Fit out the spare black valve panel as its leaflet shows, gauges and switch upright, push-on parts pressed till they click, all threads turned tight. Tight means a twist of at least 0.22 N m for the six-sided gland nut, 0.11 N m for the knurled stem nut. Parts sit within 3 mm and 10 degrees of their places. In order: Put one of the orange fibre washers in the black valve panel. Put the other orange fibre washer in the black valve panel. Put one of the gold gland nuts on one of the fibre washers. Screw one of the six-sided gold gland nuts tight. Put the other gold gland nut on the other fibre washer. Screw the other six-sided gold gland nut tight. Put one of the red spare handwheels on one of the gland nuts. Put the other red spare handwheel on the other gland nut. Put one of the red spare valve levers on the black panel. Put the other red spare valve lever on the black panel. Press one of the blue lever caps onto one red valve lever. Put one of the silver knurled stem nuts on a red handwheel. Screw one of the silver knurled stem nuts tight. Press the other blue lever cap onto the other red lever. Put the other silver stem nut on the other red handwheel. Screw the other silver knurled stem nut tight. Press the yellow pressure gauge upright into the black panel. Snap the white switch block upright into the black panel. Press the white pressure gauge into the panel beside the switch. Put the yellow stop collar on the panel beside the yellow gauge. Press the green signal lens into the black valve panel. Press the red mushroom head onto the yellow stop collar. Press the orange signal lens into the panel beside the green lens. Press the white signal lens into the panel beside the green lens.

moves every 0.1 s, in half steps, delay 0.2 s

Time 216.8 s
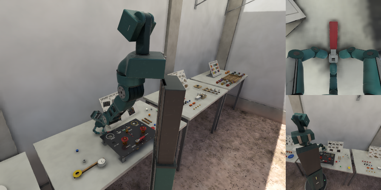C524 R417723524500600500479500402030t500476637i520511637m480512637e453638462

Rt500503500i498499500m502499500
Rt500499500i499499499m501499499
Rt500502498i495497496m505497496
hold
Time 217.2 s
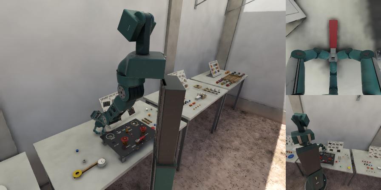C524 R417723524500600500479500402022t500480637i516509638m483510637e453638462

hold
R500476500
R503446500500502500500
R515422497500506500500t500503498i495497497
R529412493500514500500i494496496m505497497
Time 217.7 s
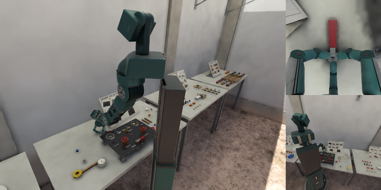C524 R417718524500600500479500402021t500480636i516509636m484509636e455641460

R551418488500524500500t500504498m506496497
R570432485498532499500t500504497i493496495m507496496
R585452482498542499500t500505497i492495495
R593466482498548499500i491495494m508495495
